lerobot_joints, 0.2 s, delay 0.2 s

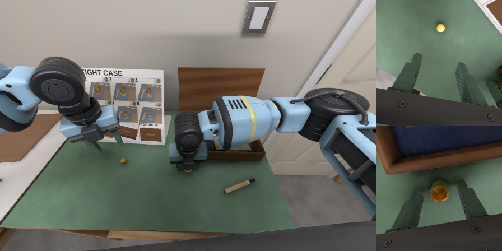R joints 111 18 -99 108 83 -82 93, 412 -24 26, 1 0 -100, -3 -100 0, 50. L joints 126 49 -94 118 98 -91 89, 439 209 150, 0 0 -100, 35 -94 0, 50. Torso joints 417. Base. Camera 188 -7 485, 68 -6 -73, -8 -100 0
{"right_j1.pos": 111.5, "right_j2.pos": 18.3, "right_j3.pos": -98.8, "right_j4.pos": 108.3, "right_j5.pos": 82.7, "right_j6.pos": -81.7, "right_j7.pos": 92.6, "right_grip.pos": 46, "left_j1.pos": 125.8, "left_j2.pos": 49.0, "left_j3.pos": -93.5, "left_j4.pos": 117.7, "left_j5.pos": 97.8, "left_j6.pos": -90.6, "left_j7.pos": 89.2, "left_grip.pos": 46, "t1.pos": 417.3, "forward.pos": 0.0, "left.pos": 0.0, "turn_left.pos": 0.0}

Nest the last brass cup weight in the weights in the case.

{"right_j1.pos": 111.4, "right_j2.pos": 18.2, "right_j3.pos": -98.8, "right_j4.pos": 108.3, "right_j5.pos": 82.6, "right_j6.pos": -81.6, "right_j7.pos": 92.7, "right_grip.pos": 9, "left_j1.pos": 125.8, "left_j2.pos": 49.1, "left_j3.pos": -93.5, "left_j4.pos": 117.7, "left_j5.pos": 97.8, "left_j6.pos": -90.6, "left_j7.pos": 89.2, "left_grip.pos": 46, "t1.pos": 417.3, "forward.pos": -0.1, "left.pos": 0.1, "turn_left.pos": 0.0}
